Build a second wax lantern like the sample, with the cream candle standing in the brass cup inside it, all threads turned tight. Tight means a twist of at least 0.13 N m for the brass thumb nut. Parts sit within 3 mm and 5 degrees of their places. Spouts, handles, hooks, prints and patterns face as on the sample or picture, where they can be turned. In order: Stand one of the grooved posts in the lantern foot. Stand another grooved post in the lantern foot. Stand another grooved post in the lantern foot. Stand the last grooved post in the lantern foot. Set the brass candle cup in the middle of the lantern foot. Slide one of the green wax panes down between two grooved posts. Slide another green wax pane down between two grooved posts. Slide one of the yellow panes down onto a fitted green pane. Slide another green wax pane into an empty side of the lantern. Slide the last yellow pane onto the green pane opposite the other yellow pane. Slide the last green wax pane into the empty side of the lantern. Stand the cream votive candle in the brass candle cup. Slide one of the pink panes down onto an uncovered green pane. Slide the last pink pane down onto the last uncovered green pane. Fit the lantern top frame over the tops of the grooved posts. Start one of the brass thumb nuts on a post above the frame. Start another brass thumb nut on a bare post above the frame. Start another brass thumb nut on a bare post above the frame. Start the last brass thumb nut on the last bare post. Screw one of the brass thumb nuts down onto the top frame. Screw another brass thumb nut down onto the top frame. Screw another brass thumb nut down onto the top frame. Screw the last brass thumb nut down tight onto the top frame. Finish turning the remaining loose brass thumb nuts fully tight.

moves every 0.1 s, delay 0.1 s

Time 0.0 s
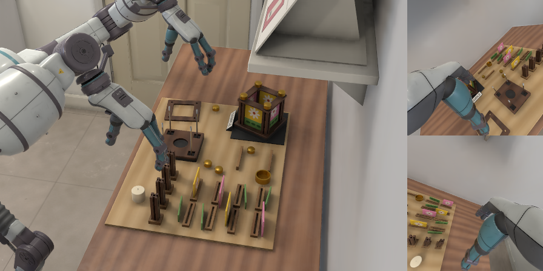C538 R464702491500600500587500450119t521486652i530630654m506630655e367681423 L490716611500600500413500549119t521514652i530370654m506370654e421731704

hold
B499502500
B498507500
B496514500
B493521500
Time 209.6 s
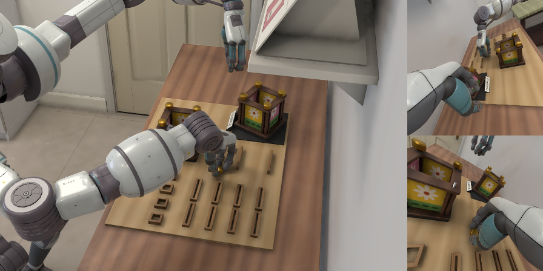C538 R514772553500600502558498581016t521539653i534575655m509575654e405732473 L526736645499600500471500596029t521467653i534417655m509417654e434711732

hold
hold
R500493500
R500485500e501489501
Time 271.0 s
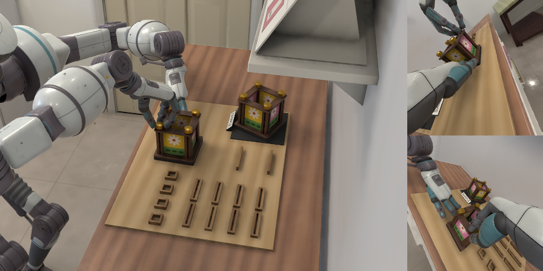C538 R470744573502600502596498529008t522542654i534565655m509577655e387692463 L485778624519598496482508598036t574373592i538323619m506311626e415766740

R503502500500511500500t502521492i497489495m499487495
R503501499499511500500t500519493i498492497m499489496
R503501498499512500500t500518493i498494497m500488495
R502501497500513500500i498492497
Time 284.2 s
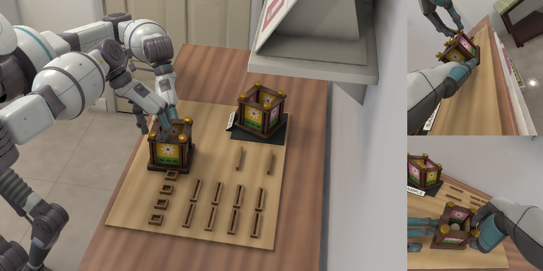C538 R467743560503600500587498451033t521532653i534586653m509585654e389683470 L477778614519598497481507598035t573372592i538323620m506311626e419757740

Ri500496501m500498500
hold
hold
Li500506507m503505505
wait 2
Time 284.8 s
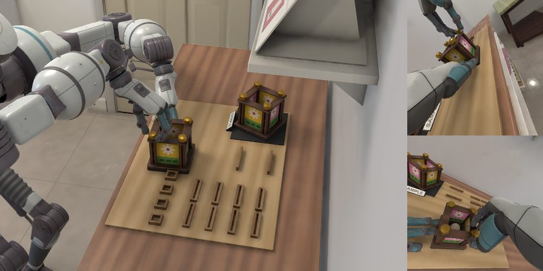C538 R467744560503600500587498451029t521533653i534583655m509582654e390683470 L477778614519598497481507598035t573372592i538323620m506311626e419757740

Li500506506
Lm503505505
R501501500500494500500
R500500499500483500500 Lm503505506
R499500498500472501500e483516474
R499500498501461501500
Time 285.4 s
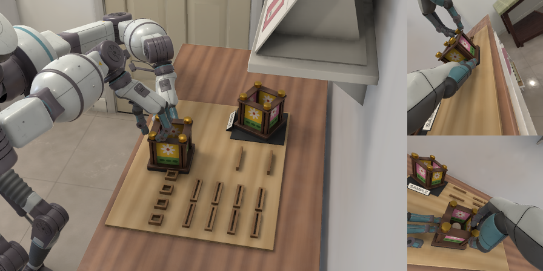C538 R467743560503600500592498461029t521533653i534583655m509582654e388685467 L478778614519598497481507598035t573372592i538323619m506310625e420756740

R500501498501455500500e477531466
R500502498501455500500
R500501500501459500500 Lm504505506
R501501501501464500500
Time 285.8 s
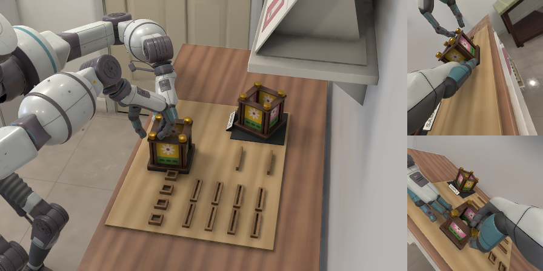C538 R466744560501600501598499521029t521533653i534583655m509582654e380696455 L477778614519598497481507598035t573372592i537323619m506311626e419757740

R502501500502471500500t500501500i500498500m500498500e499524492 Lm504505505
R501502500502484500500t500504500i500495500m500495500 Lm504504504
R501502500501495500500i500495500
Rt500504500i500495500m500495500 Lm503504505
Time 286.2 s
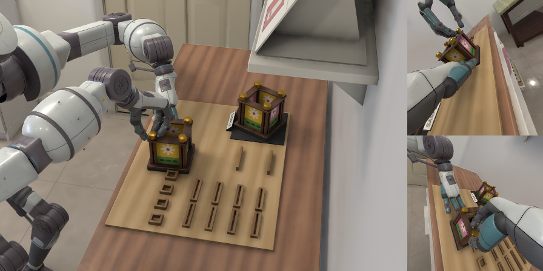C538 R466743560501600502581498558026t521535653i534581655m509580654e379705451 L478778614519598497481507598035t573372592i538323619m506311626e419756740

R501502500t500504500i500495500m500501500
Rt500499500i500495500m500501500
Ri500494500 Lm504503504
Ri500494500 Lm504503503
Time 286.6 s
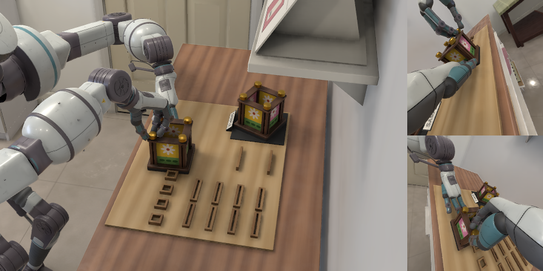C538 R466744560501600502581498559019t521538653i534574655m509579654e379706451 L477778614519598497481507598035t573372592i538323619m506310626e419756740

Ri500494500
R501501499500503500500t501506499i499497499m500497499
R501501499500506500500t502518495i498492496m499492497 Lm503503503
R502501499500509500500t503527491i497487494m499487495
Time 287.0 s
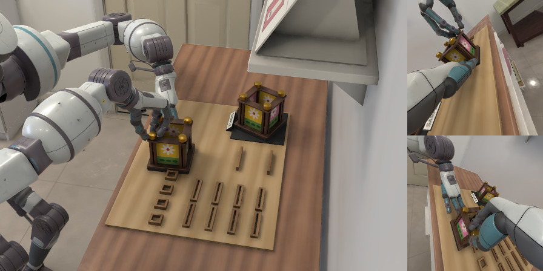C538 R466744560501600503582498557016t521537653i534569655m509579654e379706451 L478778614519598497481507598035t573372592i538323620m507311627e419757740

R502500499500511500500t503527490i497486494m499487494 Li500505506m503503502
R502500499500512500500t502520494i498490496m500489496 Lm503502501
R503500499500512500500t503521493i498490496e499487503 Lm503502501
R503500499500511500500t504524492i497489496m499487495 Li500505505m503502501
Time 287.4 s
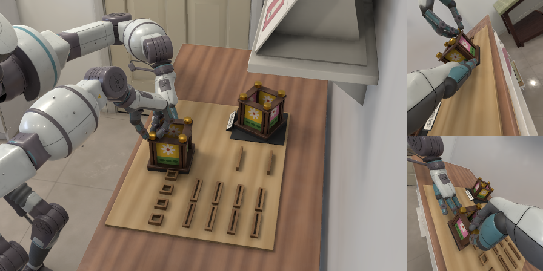C538 R466744561501600503590498544012t520541652i534568654m509577654e379703452 L477778614519598497481507598035t573372592i538323620m506311627e419757740

R502500499499511500500t505527490i497488495m499486494 Li500504505m503501499
R503500498499512500500 Lm503500498
R503500498500512500500 Li500504504m503499497
R503500497500512500500i497490496 Li500508508m503498495
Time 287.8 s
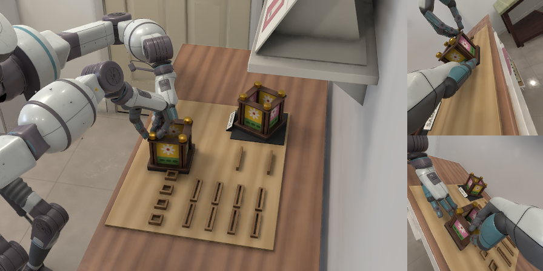C538 R466744561501600502596498529011t519541652i534566654m510578654e379698454 L477778614519598497481507598035t573372592i537322620m506311626e419757740

R503500497500512500500 Li500507507m503498494
R503499497500512500500t508526490m498484493 Li501505505m503497493
R503498497500512500500t504524491i499492497m498485494e502487507 Lm503497493
R503498497500512500500 Li501507507m503499498
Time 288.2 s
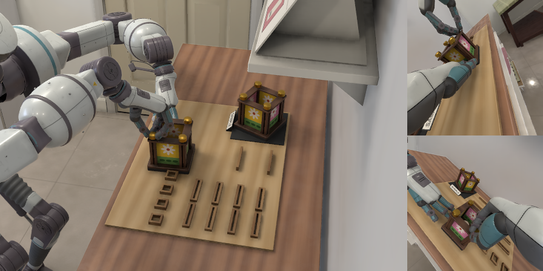C538 R466745561502600502599498512001t524546651i532562652m509574653e381695456 L477778614519598498480506598037t572372592i537321618m506309622e419756740

R503498497499512500500t498521492 Lm503500500
R503499496499512500500i498492497m499485493 Lm502500502
R503499496500512500500 Lm502500502
R502499496500512500500 Li501508509m502500502
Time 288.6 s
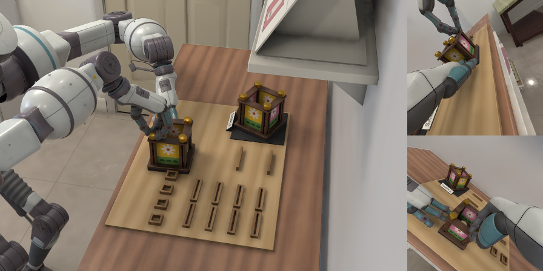C538 R466744561502600502600498495000t526547651i532559652m508575654e383691459 L477778614518598498480505598037t572372592i537321617m507309621e420755740

R502499495499512500500t498523491i498493497m500482492 Lm502501502
R502499495499513500500
R502500495499512500500e504489509 Li501508510m501501502
R502500495499510500500t500525490i499494497m499483492e503490508 Li501509510
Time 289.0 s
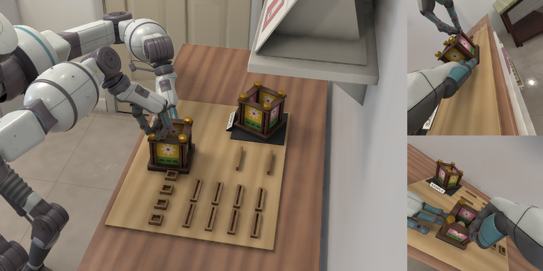C538 R466744561502600502598498478000t525547651i532557651m509576655e385688463 L477778614518598498481506598037t572372592i537321617m507309623e420756740

R502500495499508500500e502493505 Li501509510m501500500
R501501495500505500500 Lm501502502
Li502509510m501502503
Lm500502503
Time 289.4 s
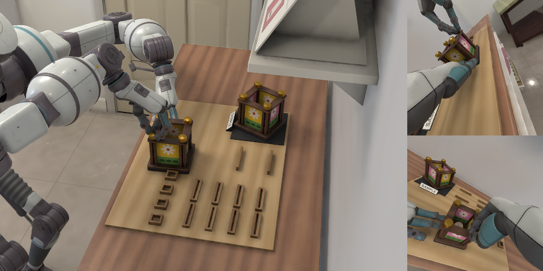C538 R467743561502600502595498468000t525546652i532556651m510578656e386685465 L477778614519598497481506598036t572372592i537322618m507309624e420756740

Lm500502503
Rt500518494i499497499m498486494 Li502508509
Rt500506498i499499499m499495498 Li502510509m500502503
Rt500501500i500500499m500499500
Rt500501499m501499499 Li502509508
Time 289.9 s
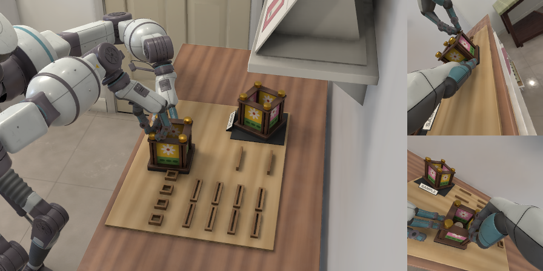C538 R466743561503600502595498468004t525544653i533557651m510580657e386685465 L477778614519598497481506598036t572372592i537322619m507310625e420756740

Rt500501499i500501500m500499499 Li502509509m500502503
Rt500500499i500502500m500500499 Li502510510m500502502
R502502495t500498499i501504500m500502499 Li502510511m500501500
Rt499495500i502514502m499504498 Lm500501501
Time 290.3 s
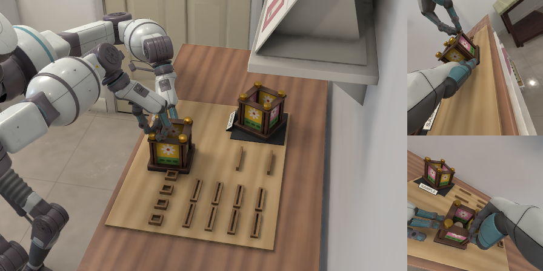C538 R466743561503600502595498468007t525542652i533557650m510582656e386685466 L477778614519598497481507598035t572372592i537323619m507310625e419756740

Rt497492501i502525504m499506498 Li502509510m500503503
Ri501527505m499503499
Ri501528504m500499500
Ri499511502m500497500 Li502509509
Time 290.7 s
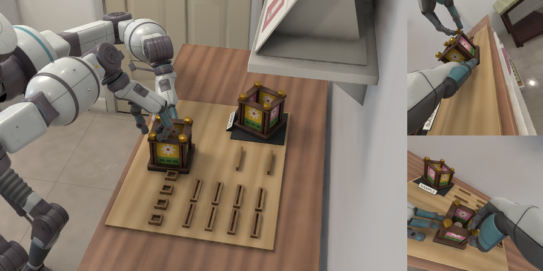C538 R466743560503600501594498467027t523535653i534578653m509587654e386685465 L477778614519598497481507598035t572372592i537323620m506310625e420756740

Rt499499500i499498501m500497500 Li502508508m500502503
Ri500493500
Ri500494500 Lm500502502
Li503508508m500502502
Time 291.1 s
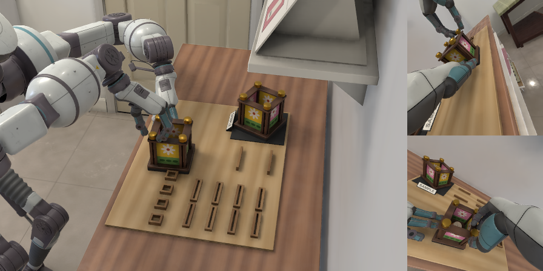C538 R467744560503600501595498467030t522533653i534585655m509583654e386686465 L477778614519598497481507598035t572372592i537324620m506311626e419757740

Li503507507
hold
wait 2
R501499500 Lm500502502
R501492500
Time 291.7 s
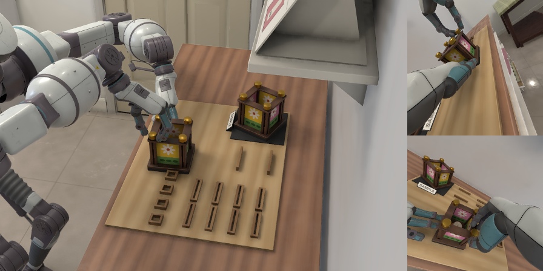C538 R467744560502600501595498467029t522533653i534583655m509583654e386686465 L477778614519598497481507598035t572372592i537323620m506310626e419757740

R502484500500497500500 Li503507507
R505480499500486500500 Lm500502503
R510482498500475500500e487509483
R520491495500467500500e492520483
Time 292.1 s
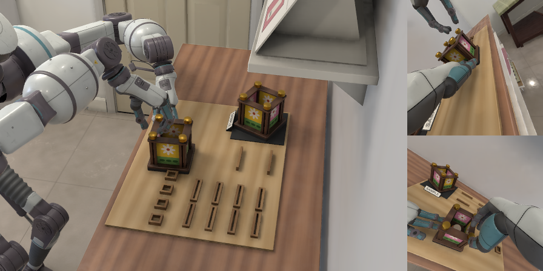C538 R468737560502600501598498481029t522533653i534583655m509583654e384685464 L477778614519598497481507598035t572372592i538323619m506310625e419756740

R529501495500464500500e500533484
R534507494501463500500e506539488
R534508495501464500500e511536495
R530507495501469500500e513531500
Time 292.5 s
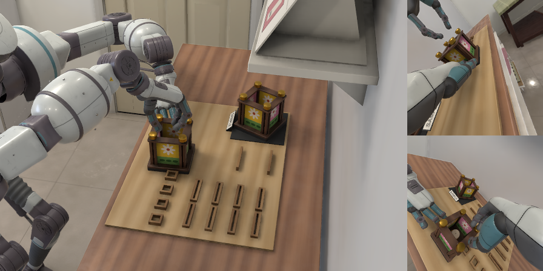C538 R479736558501600501595499533029t522533653i534583655m509583654e384696458 L477778614519598497481507598035t572372592i538323620m507310626e419757740

R524506497501475500500 Li502506507
R514504498501486500500
R506502499501495499500
hold
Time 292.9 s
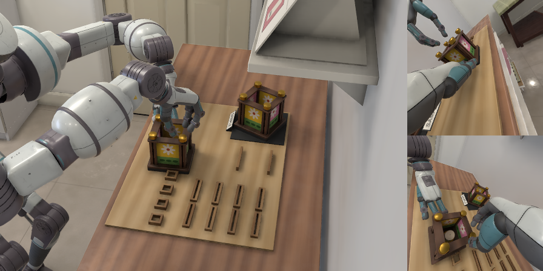C538 R487738557500600502581498559029t522533653i534583655m509583654e389707459 L478778614519598497481507598035t572372592i538323620m507310626e419757740

Lm499503503
Li503506506
R502501499
R502501499
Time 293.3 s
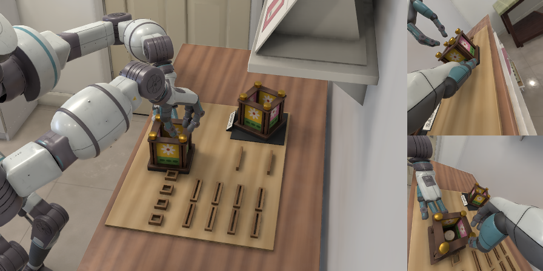C538 R487738557501600503580498559029t522533653i534583655m509583654e389707459 L477778614519598497481507598035t572372592i537323620m506310625e419757740

R503501499
R503501500500500501500
hold
hold
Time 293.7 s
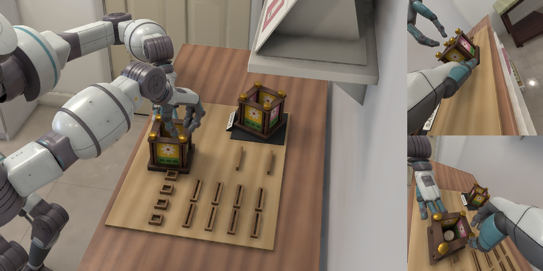C538 R488738557500600503580498559029t522533653i534583655m509583654e390707459 L477778614519598497481507598035t572372592i537323619m506310625e419757740

hold
R500506499
R499512499500501500500
R500515499 Lm500503504
R501513499i500497500m500498500
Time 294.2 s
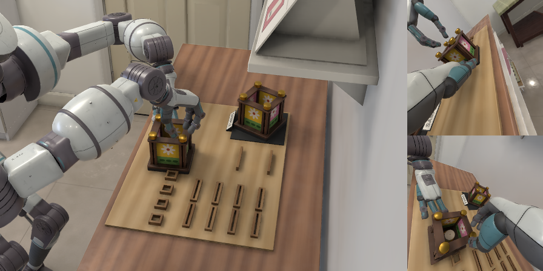C538 R487740557500600503581498559029t522533653i534583655m509583654e389708459 L477778614519598497481507598035t572372592i537323619m506310625e419757740

R500509501t500503500i500494500m500495500
R499504501500500499500i500494500
Rt500504500i500494500m500495500 Lm500503503
R501501499t500503500i500494500m499500500
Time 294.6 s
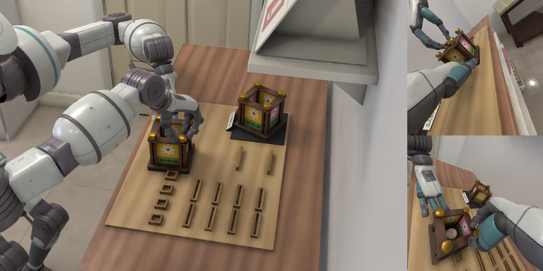C538 R487744558501600503581498559023t522535653i534577655m509580655e389710458 L477778614519598497481507598035t572372592i538323619m506310626e419757740

Rt499503501i500494500
Rt499503500i500494499m500500499
Rt499505500i500493499
Rt500506500
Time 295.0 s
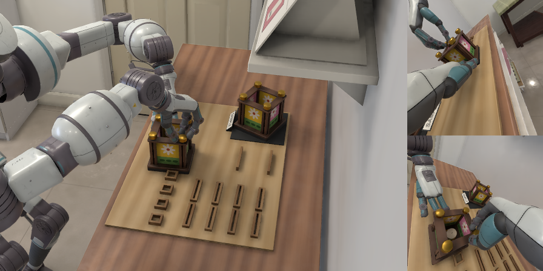C538 R487744558501600502581497559017t522538654i534570655m509581655e389710458 L477778614519598497481507598037t575373592i538323619m506310625e419757740

R502501500500503500500i500496500
R502502500500506500500t500504499i499499500m500498500e498493500
R502502500500509500500t501512496i498495498m500494498 Lm500504504
R502502500500511500500t501520493i498491496m499489496
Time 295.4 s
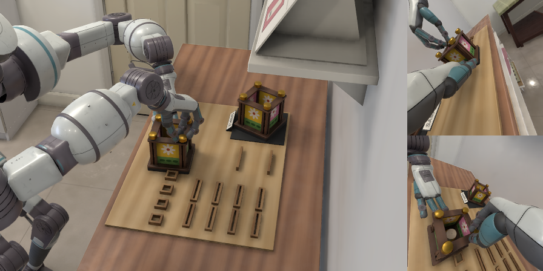C538 R487744558501600502583498555010t522542654i534565655m509580654e389709458 L477778614519598497481507598035t573372592i538323619m506310625e419757740

R502501500500512500500t502523492i498489496m499488496
R503500499500512500500t501518494i499494498m499490497
R503500499500512500500t499517493i499498499m499489496e499487503 Lm500504505
R503501499500512500500t498518493i499498499
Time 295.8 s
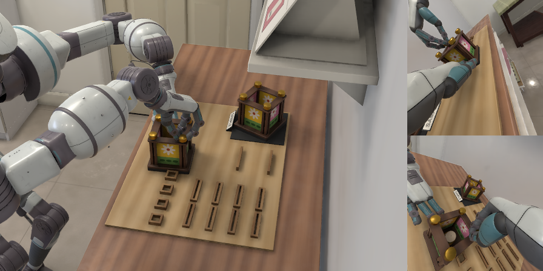C538 R487744558501600502592498540000t525548652i532557652m509578654e388705459 L477778614519598497481507598035t573372592i538323619m506310625e419756740

R503501499500512500500t498519493m500487495
R503501498500512500500t497519493
R503501498500512500500 Lm501504505
R503501498500512500500
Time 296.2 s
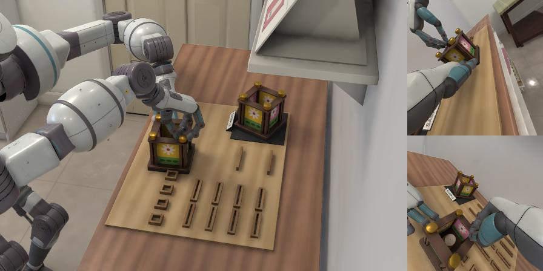C538 R487744558502600502597498523000t525547652i532557651m509579655e389701461 L477778614519598497481506598035t573372592i538323619m506310625e419756740

R503501497499512500500
R503501497499512500500e502488507
R503501497500512500500
R503501496500513500500t496520492i500499500m499485493
